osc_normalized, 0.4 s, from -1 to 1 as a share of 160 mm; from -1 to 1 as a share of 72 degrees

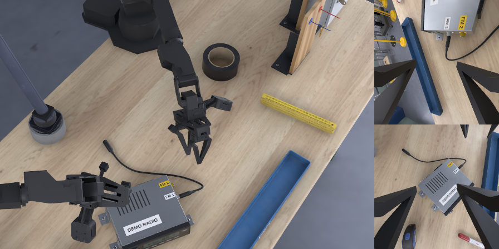R 322 -182 213, 7 54 -84, 98 11 16, 66. L 447 18 153, 36 -46 -81, -64 51 -57, 66. Camera 708 -735 1481, -20 52 -83, 91 41 4

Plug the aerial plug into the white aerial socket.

done
